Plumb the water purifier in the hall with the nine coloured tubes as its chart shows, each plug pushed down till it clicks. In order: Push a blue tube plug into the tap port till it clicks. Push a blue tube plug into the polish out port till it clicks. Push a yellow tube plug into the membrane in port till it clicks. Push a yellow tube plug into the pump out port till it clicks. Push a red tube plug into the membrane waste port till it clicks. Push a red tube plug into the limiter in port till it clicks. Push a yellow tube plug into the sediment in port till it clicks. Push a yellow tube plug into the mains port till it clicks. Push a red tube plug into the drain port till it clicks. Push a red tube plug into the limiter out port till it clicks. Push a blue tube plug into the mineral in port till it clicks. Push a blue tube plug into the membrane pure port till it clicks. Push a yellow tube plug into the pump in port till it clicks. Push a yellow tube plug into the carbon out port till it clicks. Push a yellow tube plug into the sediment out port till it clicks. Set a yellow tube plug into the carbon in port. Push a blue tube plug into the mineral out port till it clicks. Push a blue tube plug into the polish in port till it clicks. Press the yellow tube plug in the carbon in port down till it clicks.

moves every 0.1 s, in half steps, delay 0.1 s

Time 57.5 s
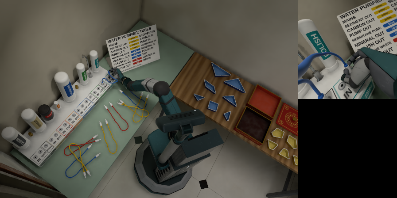C563 R464876489409541509508495600002t518534606i519557608m507545563e552792415

R497506505
R499506502
R502508501499500498500
R504508499501498489500
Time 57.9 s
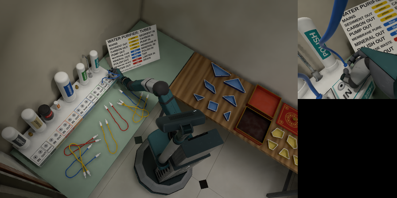C563 R464878490409541509508495600002t519534606i519557607m507545563e551793416

R507506496504494478500
R508504498504492472500
R508504500502492472500
R506502498501496481500
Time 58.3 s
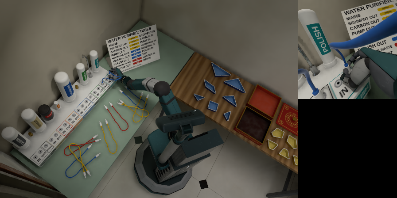C563 R465879490416554507503492600003t519534606i519557608m507545563e552791415

R506502498
hold
hold
R504502499500500500500
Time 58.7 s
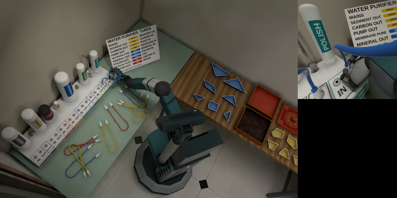C563 R465879489419558505501492600003t519534606i519558608m507545563e553790414

hold
hold
R504510499502500499500
R501518498504498499500
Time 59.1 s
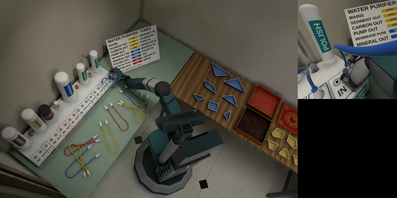C563 R465879489419558506501491600003t519534606i519558608m507545563e553791414

R503522497i503484488
R503526497
R506526498499500498500
R506522498
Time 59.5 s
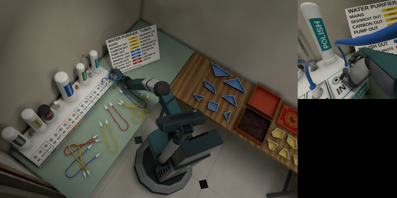C563 R465881489419558507500489599003t521534606i518558608m507545563e552792416

R506520498
Rt499515492i504484491
hold
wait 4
R505506496
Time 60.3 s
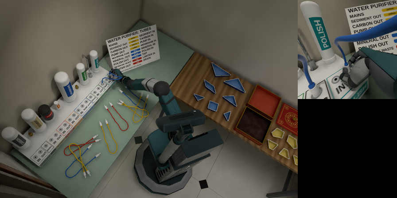C563 R465882489419558507500488599003t522534605i518558608m507545563e552792416

R505496496
R505494496
hold
hold
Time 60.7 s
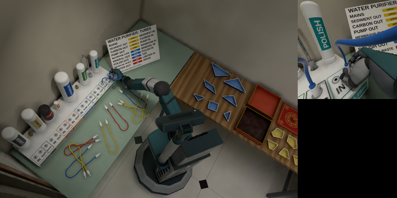C563 R465881489419559506500489599003t521534606i518558609m507545563e552792415

R504498499
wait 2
Rt500508496i502491495
Rt501500500i500499500
Rt500498500i500502500
Rt500495501i499504499
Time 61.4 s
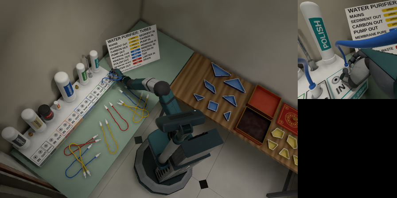C563 R465881489419558506500489599003t521534606i518558609m507545563e552791415

Rt498492500i499511498m500499503
Rt497491501i499511498m500499506
Rt497496500i499506500
Rm500500506
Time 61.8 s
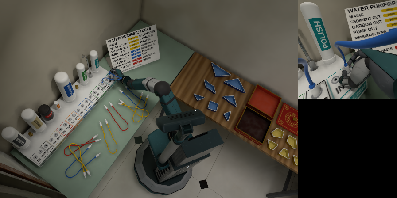C563 R466881489419558506500489599016t519526607i517568608m507544566e553791415

R506498498t499502499i500498500m500500505
R516492498500502500500m500499505
R522488498
R525486499500502500500
